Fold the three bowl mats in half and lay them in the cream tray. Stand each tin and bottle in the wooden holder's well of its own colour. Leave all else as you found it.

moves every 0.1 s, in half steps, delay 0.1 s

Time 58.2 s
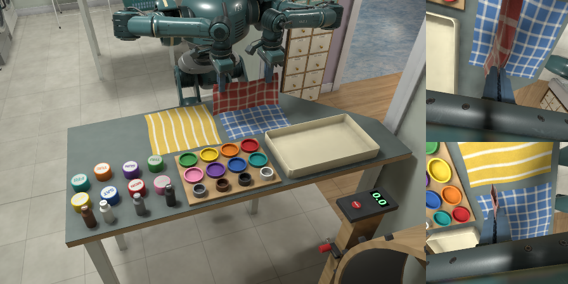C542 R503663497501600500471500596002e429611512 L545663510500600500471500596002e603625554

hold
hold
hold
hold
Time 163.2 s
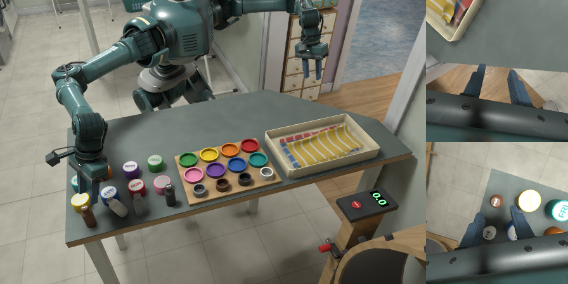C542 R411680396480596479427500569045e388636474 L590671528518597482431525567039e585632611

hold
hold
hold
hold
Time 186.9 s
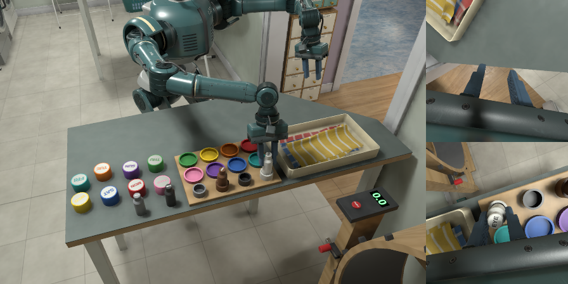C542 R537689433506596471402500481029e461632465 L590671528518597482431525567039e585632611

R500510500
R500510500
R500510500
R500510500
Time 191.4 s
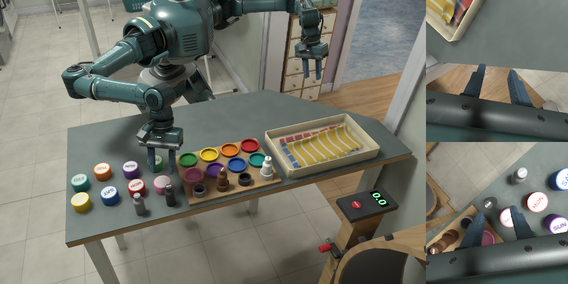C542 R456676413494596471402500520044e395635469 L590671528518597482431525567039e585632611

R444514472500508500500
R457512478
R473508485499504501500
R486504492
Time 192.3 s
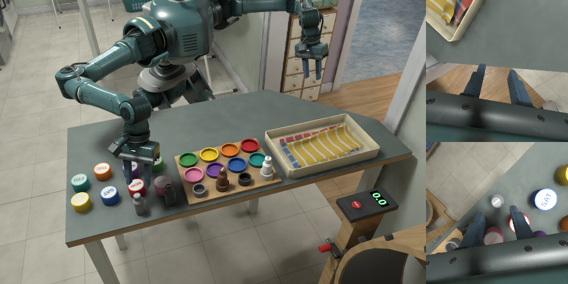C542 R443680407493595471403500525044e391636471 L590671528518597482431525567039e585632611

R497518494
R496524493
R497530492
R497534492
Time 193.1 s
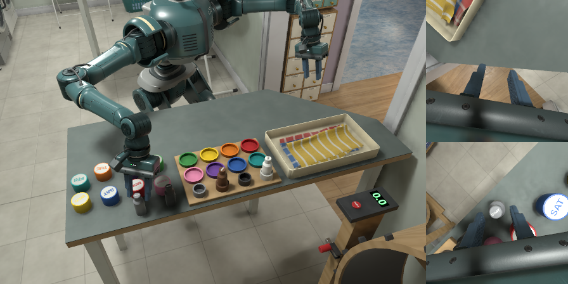C542 R442692403492595471403500525044e392638471 L590671528518597482431525567039e585632611

R498520496
R498514496
R500506497
hold
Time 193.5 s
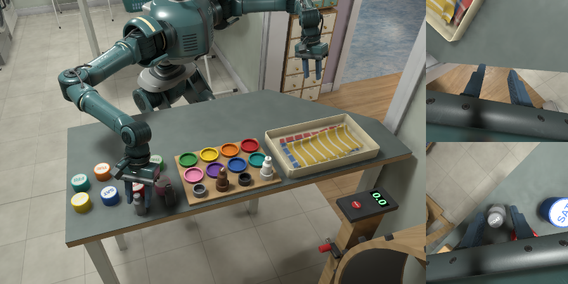C542 R442696402492595471403500526044e393638470 L590671528518597482431525567039e585632611

hold
R500500500500500500496
hold
R500500500501500501496
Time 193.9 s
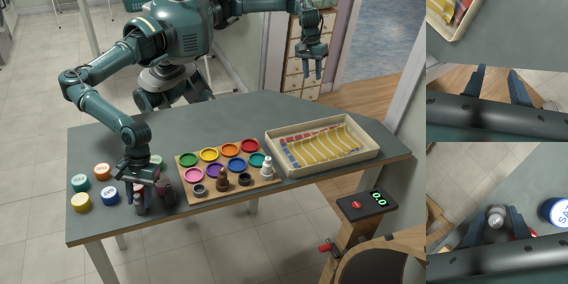C542 R442696402492595471403500526040e393638470 L590671528518597482431525567039e585632611

hold
R500500500500500500496
hold
R500500500500500500496
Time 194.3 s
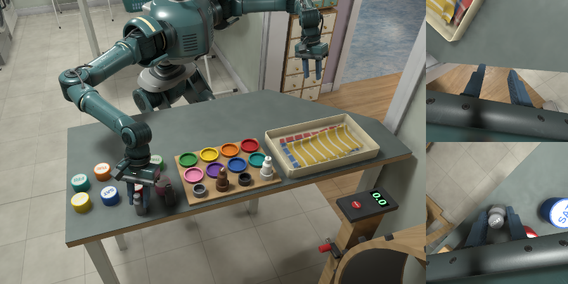C542 R442696402492596472403500526032e393638470 L590671528518597482431525567039e585632611

hold
R500500500500500500496
hold
R500500500500500500496
R500500500500500500505
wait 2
R500486500
R500472500
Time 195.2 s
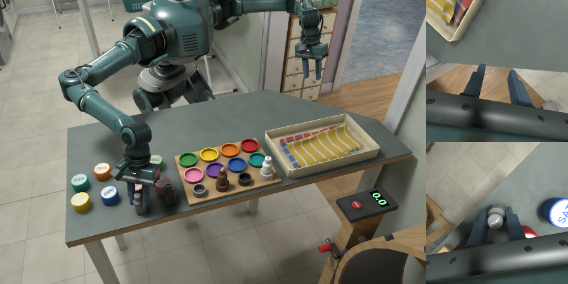C542 R442695402492596472403499526029e393638470 L590671528518597482431525567039e585632611

R501456501e499488501
R500444500e500486503
R500434500e503490500
R503432500e507490498
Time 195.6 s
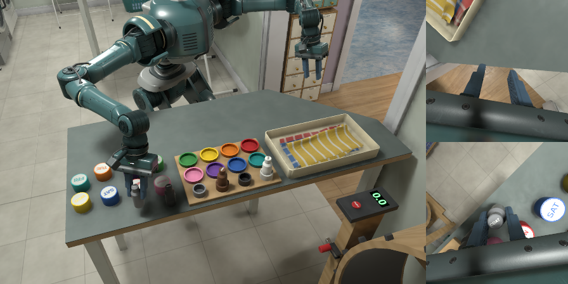C542 R442683402492596472403500525029e393636470 L590672528518597482431525567039e585632611

R517430505e514484494
R533432512
R547452517500498500500
R560472521
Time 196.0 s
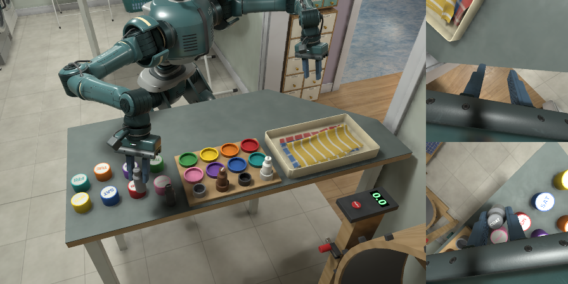C542 R449669404493596472403500525029e397632468 L590671528518597482431525567039e585632611

R569488527500498500500
R573496531500496500500
R573498531499494499500
R574500529500494497500
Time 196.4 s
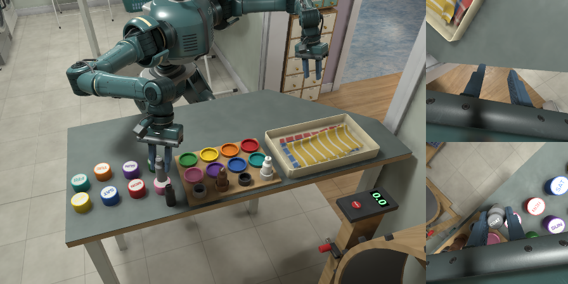C542 R464667411493595471402500522029e405629465 L590671528518597482431525567039e585632611

R570508525
R566518521
R560528515500498500500
R550534511
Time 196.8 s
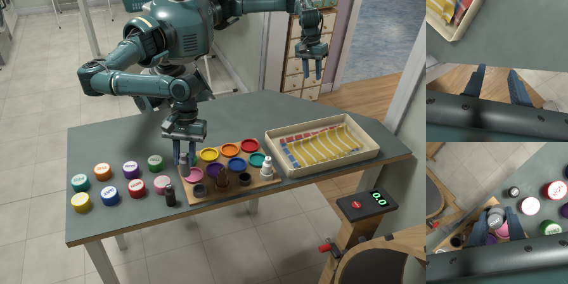C542 R479671416494596471402500520029e414629462 L590671528518597482431525567039e585632611

R534528508
R523520505e517496497
R513512504
hold
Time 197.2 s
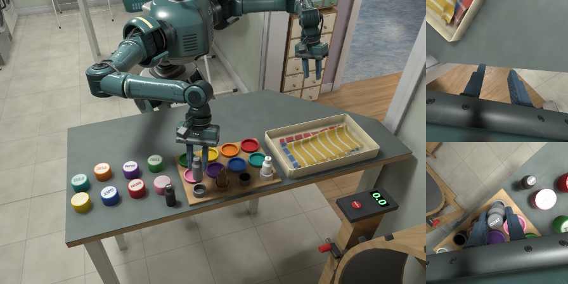C542 R485676417494596471402500520029e418629461 L590671528518597482431525567039e585632611

R499500499
hold
hold
R500502500
R500508500
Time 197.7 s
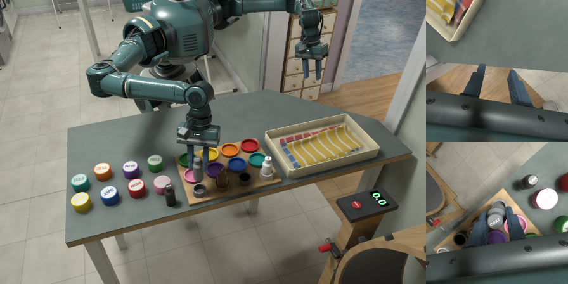C542 R485676417494596471402500520029e418629461 L590671528518597482431525567039e585632611

R500514500
R500518500
R500522500
R500524500
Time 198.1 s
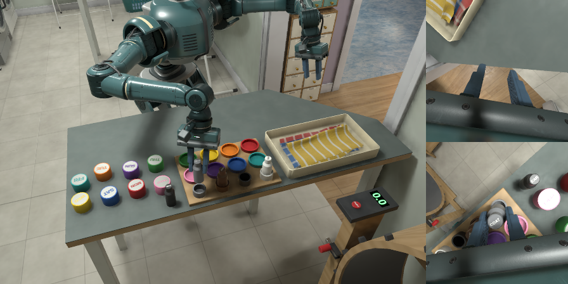C542 R485679417494596471402500520029e418630461 L590671528518597482431525567039e585632611

R500520500
R500518500
R499514499499502501500
R499510499
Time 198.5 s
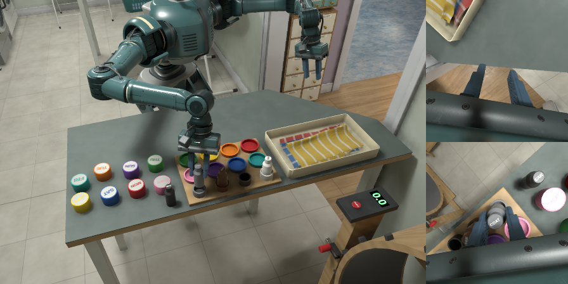C542 R485684417494596471402500520029e418631461 L590671528518597482431525567039e585632611

hold
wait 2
R501500501
R501502501
R501506501
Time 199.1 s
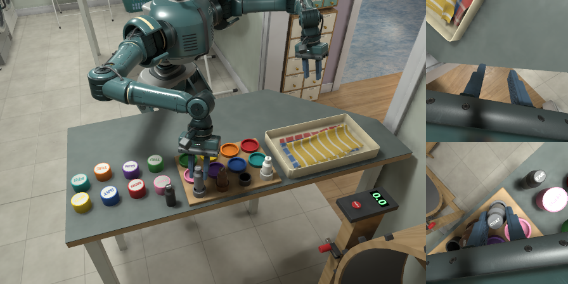C542 R485685417493595471402500521029e418631461 L590671528518597482431525567039e585632611

R501508501
R500510500
R500510500
R500510500
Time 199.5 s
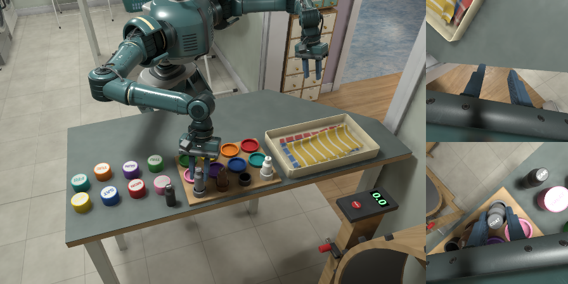C542 R485687417494595471402500521029e419632461 L590671528518597482431525567039e585632611

R500510500
R500500500500500500500
hold
hold
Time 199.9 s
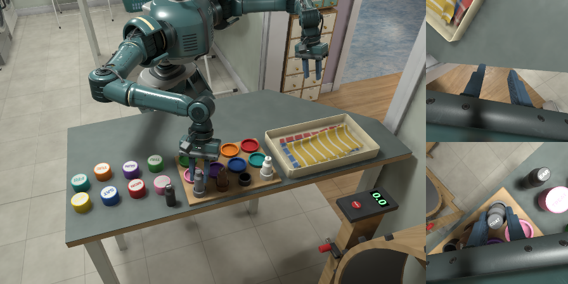C542 R485687417493595470402500521029e419632461 L590671528518597482431525567039e585632611

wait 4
R500500500501500499500
R499502501
R500506503
R501510501
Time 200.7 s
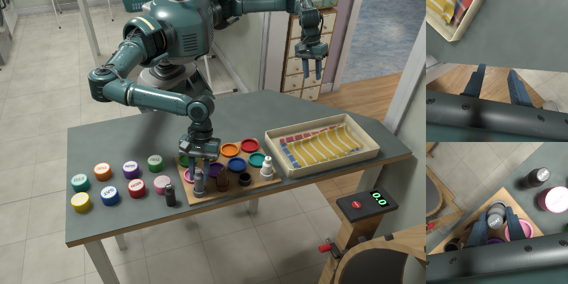C542 R485688417494595471402500521029e418632461 L590671528518597482431525567039e585632611

R501510501
R501510501
R501510501
R501510501
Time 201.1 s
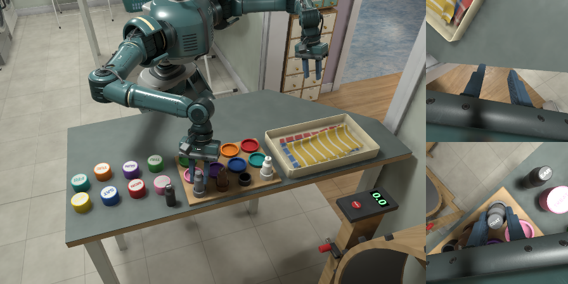C542 R485690417494595471402500521029e418633461 L590671528518597482431525567039e585632611

R500512503
R499512501
R501510501
R501510501
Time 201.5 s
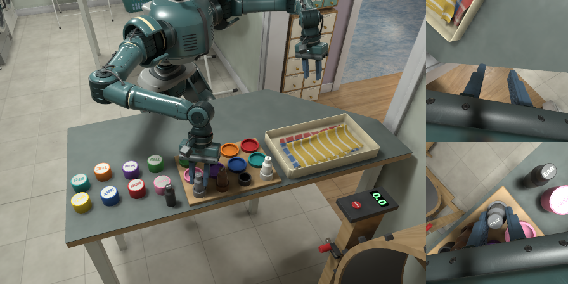C542 R485692417494595471402500521029e418634461 L590671528518597482431525567039e585632611

R500500500
hold
hold
hold
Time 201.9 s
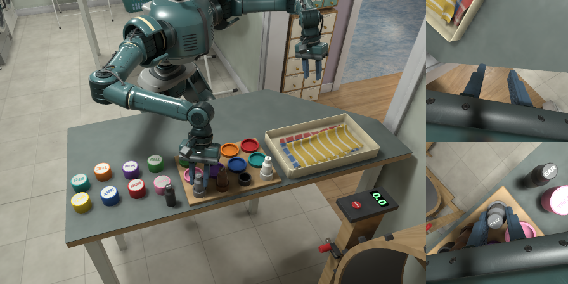C542 R485692417494595471402500521029e418634461 L590671528518597482431525567039e585632611

hold
hold
R501500501500500500510
R501500501500500500509
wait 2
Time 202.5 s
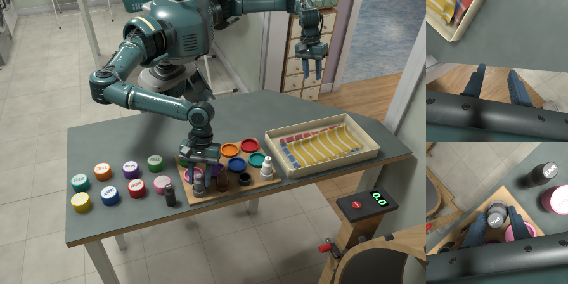C542 R485692417494595471402500521038e418634461 L590671528518597482431525567039e585632611

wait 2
R500490503
R502476507
R502462510
R502450513
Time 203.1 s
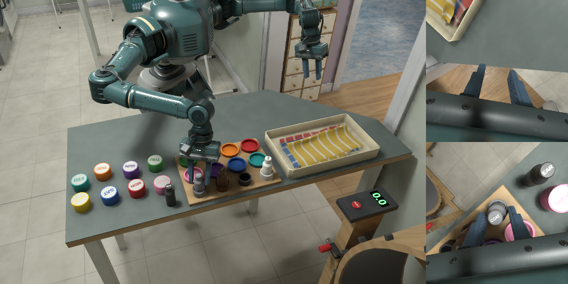C542 R485689418494595471402500521038e418632461 L590671528518597482431525567039e585632611

R498440514
R490436516500498500504
R468448514500492500500
R445470506501488501503
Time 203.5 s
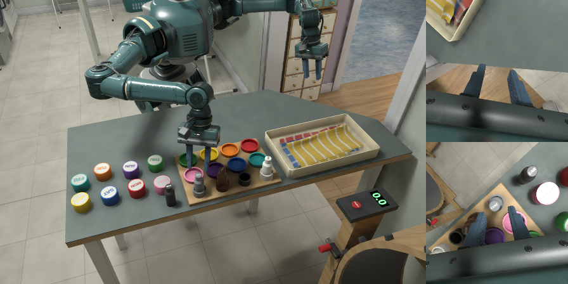C542 R483676421495595470402501519042e414630462 L590671528518597482431525567039e585632611

R435490496501488501500
R437502487500488500500
R447516477500488500500
R460528470501490501500
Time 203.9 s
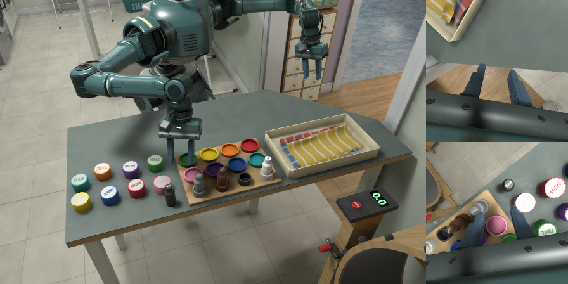C542 R470674420498595470400501510044e402632466 L590671528518597482431525567039e585632611

R474530472501494501500
R484522479
R491512489499498501500
hold
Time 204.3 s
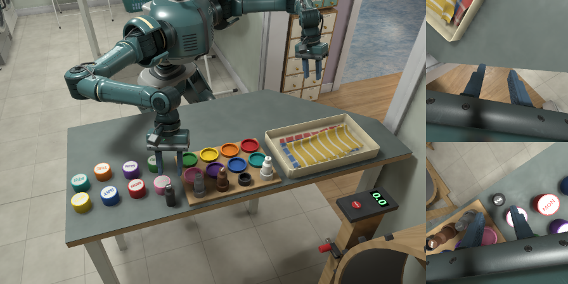C542 R464679414498596471400500506044e400634467 L590671528518597482431525567039e585632611

R500500500500500500500
hold
hold
R499506499
R500512497
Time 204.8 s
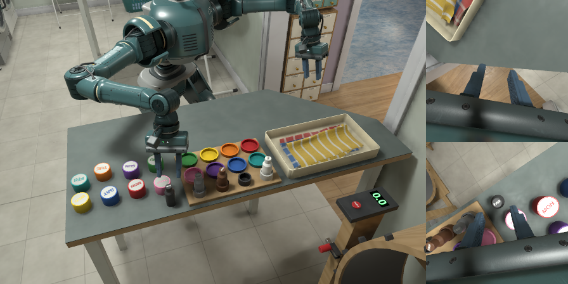C542 R464680414498596470400500505044e400634467 L590671528518597482431525567039e585632611

R498518496
R497524494
R497530492
R498534490500500497500
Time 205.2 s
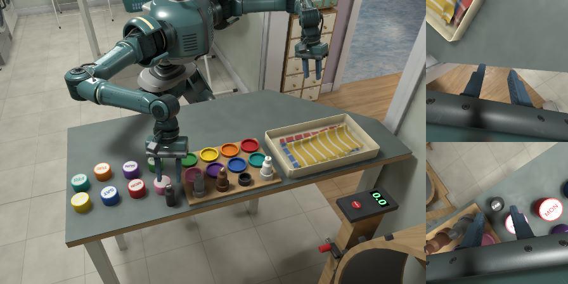C542 R464685413498596471400500505044e400635467 L590671528518597482431525567039e585632611

R500536492
R498534490500500500500
R500530492
R500526492
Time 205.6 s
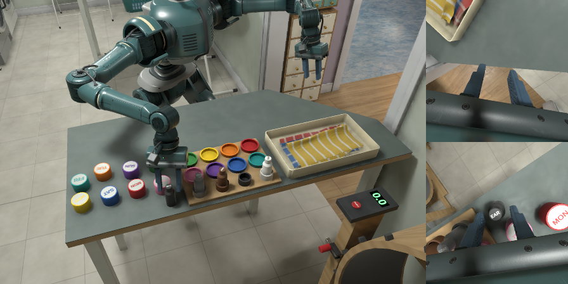C542 R463693411499596471400500505044e400636466 L590671528518597482431525567039e585632611

R500520494
R500512497
R500506497
hold
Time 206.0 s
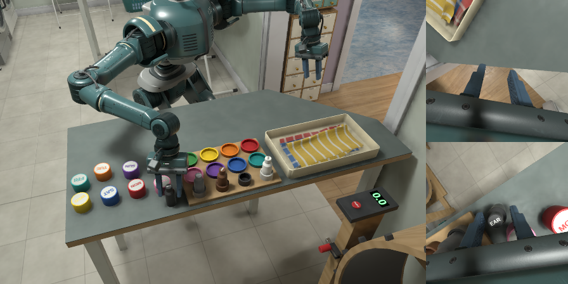C542 R463696410499596471400500505044e401637466 L590671528518597482431525567039e585632611

hold
hold
R501500501500500500496
hold
R500500500500500500496
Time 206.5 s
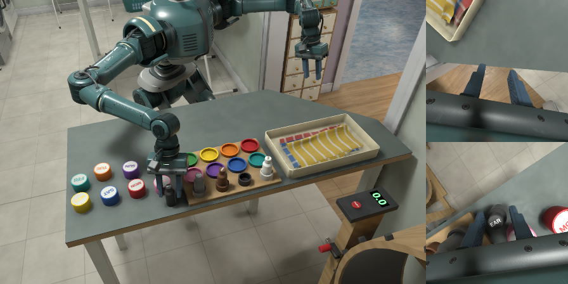C542 R463696410499596471400500505040e401637466 L590671528518597482431525567039e585632611

R500500500500500500496
R500500500500500500496
R500500500500500500496
R500500500500500500496
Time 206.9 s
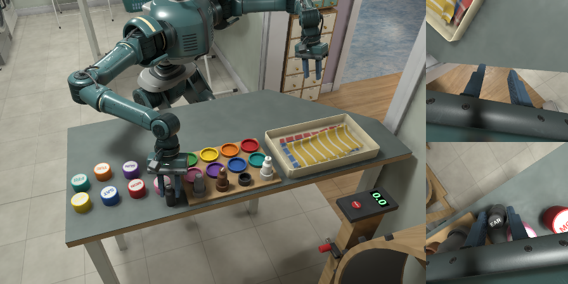C542 R463696410499596471400500505032e401637466 L590671528518597482431525567039e585632611

R500500500500500500496
R500500500500500500496
hold
R500500500500500500496
R500500500500500500505
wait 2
R500488500
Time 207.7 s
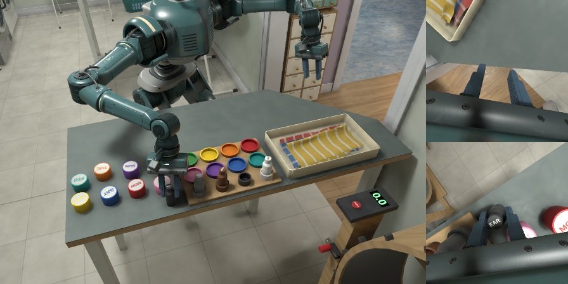C542 R463696410499596470400500505029e401637466 L590671528518597482431525567039e585632611

R500474500
R500460500e497488503
R500448500e497482503
R499442501
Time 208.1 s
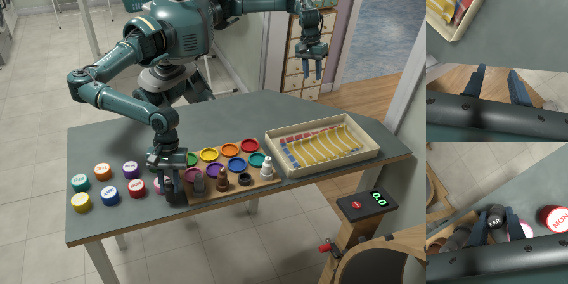C542 R463688410499596470400501505029e401635466 L590671528518597482431525567039e585632611

R501438501
R510434501500502500500
R520436505
R534442510500502500500
